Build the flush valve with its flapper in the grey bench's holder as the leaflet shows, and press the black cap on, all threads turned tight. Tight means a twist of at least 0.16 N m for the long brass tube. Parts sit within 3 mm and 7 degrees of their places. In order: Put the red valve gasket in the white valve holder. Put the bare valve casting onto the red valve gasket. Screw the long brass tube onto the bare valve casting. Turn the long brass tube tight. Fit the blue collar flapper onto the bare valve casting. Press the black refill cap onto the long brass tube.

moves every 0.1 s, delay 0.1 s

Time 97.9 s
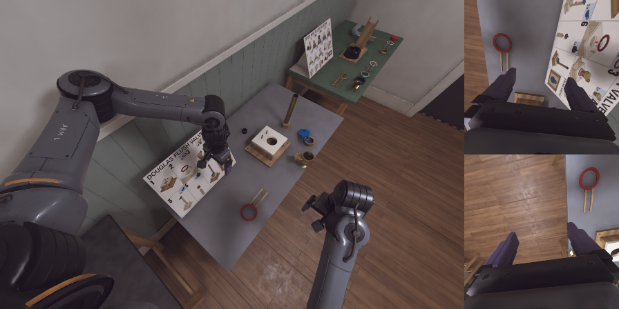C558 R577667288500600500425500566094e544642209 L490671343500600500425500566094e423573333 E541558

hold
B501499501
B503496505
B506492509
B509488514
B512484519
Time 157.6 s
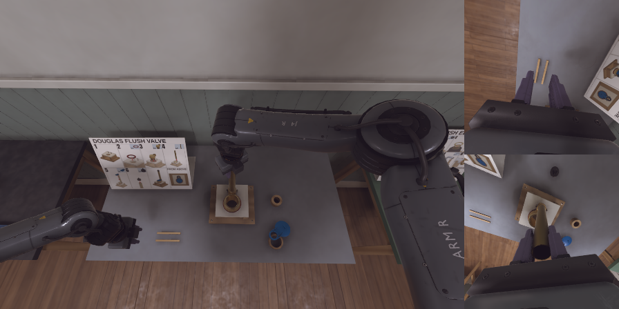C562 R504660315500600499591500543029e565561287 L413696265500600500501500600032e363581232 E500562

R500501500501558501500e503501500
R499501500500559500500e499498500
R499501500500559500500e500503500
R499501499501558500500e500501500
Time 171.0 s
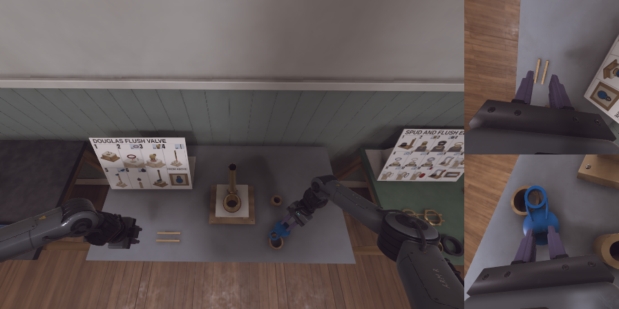C562 R565733277458582461445511583026e605620256 L413696265500600500501500600032e363581232 E500562

hold
hold
hold
R500500500500500500492
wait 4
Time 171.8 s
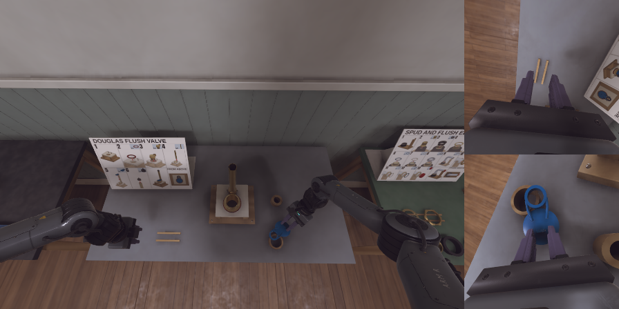C562 R565733277458582461445511583025e605620256 L413696265500600500501500600032e363581232 E500562

hold
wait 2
R500500500500500500497
hold
hold
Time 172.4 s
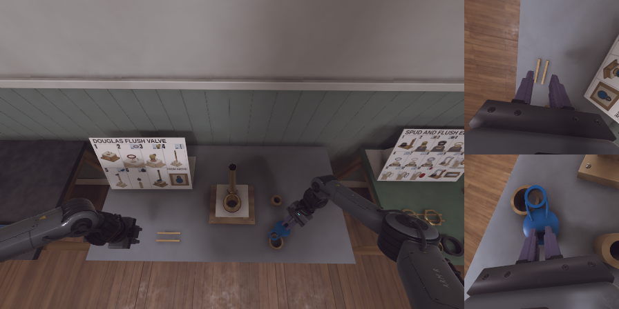C562 R565733277458582461445511583016e605620256 L413696265500600500501500600032e363581232 E500562

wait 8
R500500500500500500503
hold
hold
hold
hold
hold
hold
hold
R500500500500500500497
R500500500500500500497
hold
hold
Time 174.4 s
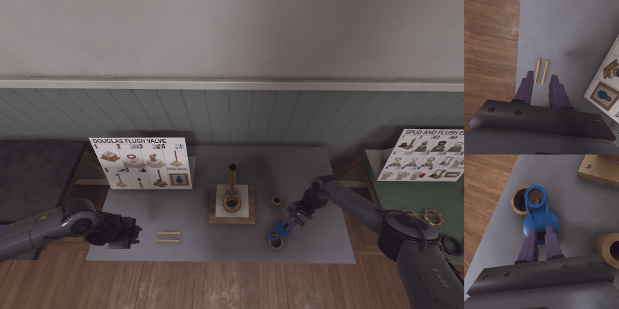C562 R565733277458582461445511583019e605620256 L413696265500600500501500600032e363581232 E500562

hold
hold
hold
R500488500
R500475500501499500500
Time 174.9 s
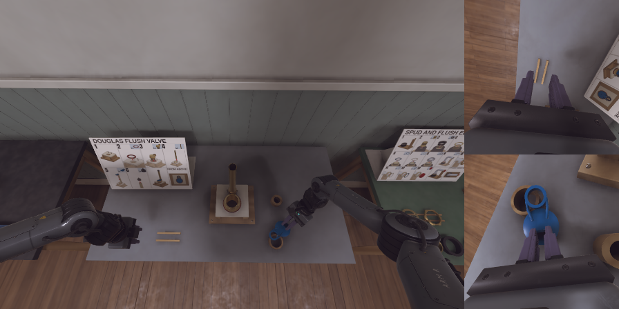C562 R565733277458582461445511583016e605620256 L413696265500600500501500600032e363581232 E500562

R499463502506492502500
R496456503512484505500
R494459503516478507500e530473492
R493467502519473508500e523476495
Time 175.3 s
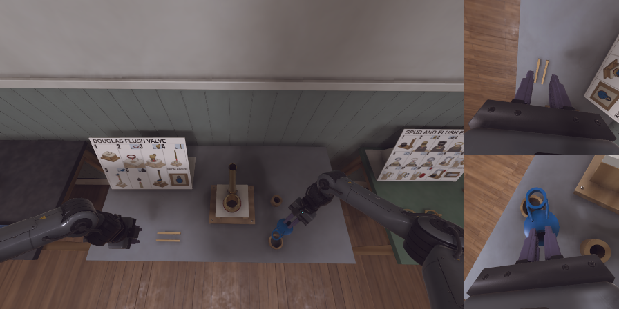C562 R564718278460584464435502576016e618612252 L413696265500600500501500600032e363581232 E500562

R491472503520471508500e517480496
R491473503520470507500
R490473505519469505500
R488473505518469504500
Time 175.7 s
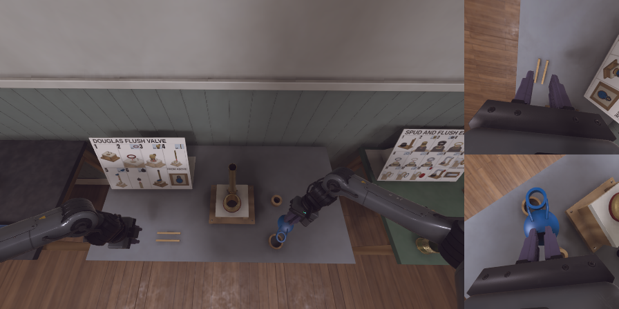C562 R561705279464590474411475538016e626603250 L413696265500600500501500600032e363581232 E500562

R487474505518469504500
R487475504518469503500
R486475504518468502500
R485475505517468501500e499486509
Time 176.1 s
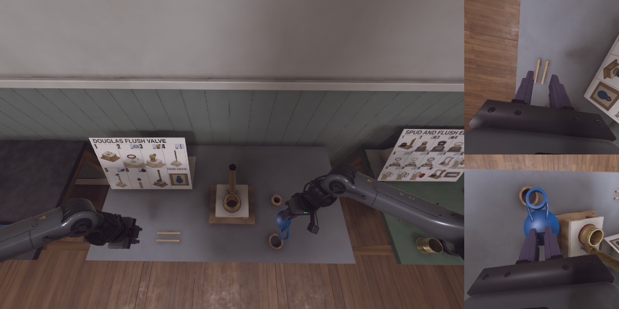C562 R556693281470594484407467485016e629597250 L413696265500600500501500600032e363582232 E500562

R485476505516468499500
R484475506516468498500
R483476506516467498500
R484476506515467497500
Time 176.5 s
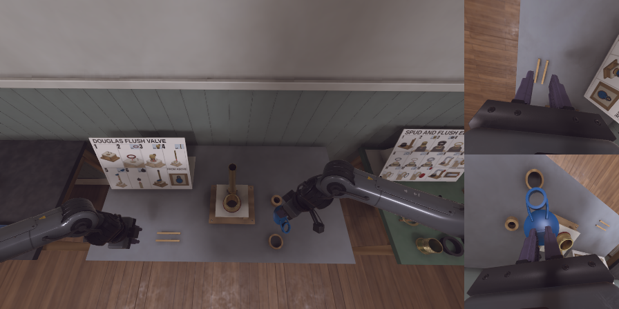C562 R549682283476597495427478435016e628591254 L413696265500600500501500600032e363581232 E500562

R483477506514467496500
R482477506514467495500
R481477506514467494500e482487521
R481478506513467493500e480483523
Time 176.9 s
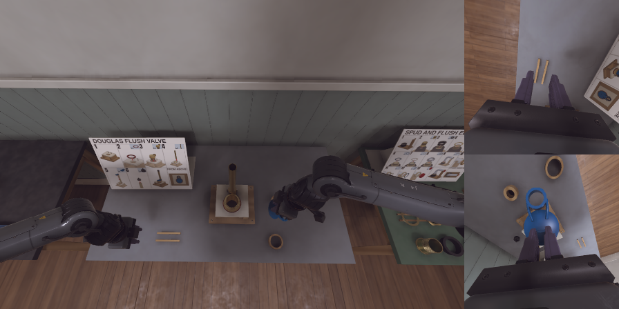C562 R542671286481598506468500405016e623587261 L413696265500600500501500600032e363581232 E500562

R481478506512467492500e476475525
R480478506512467491500e471465527
R480479507512467490500e467456527
R480479506511467489500e463459525
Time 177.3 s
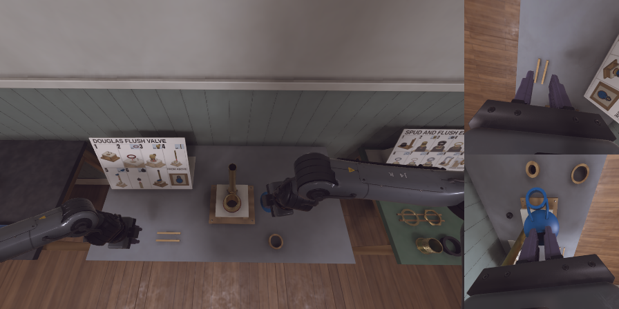C562 R533662289487598517520520404016e613576272 L413696265500600500501500600032e363582232 E500562

R480479506511468488500e459460520
R479480506510468487500e458462516
R478480507509468486500e456461512
R478481507509468485500e456464508
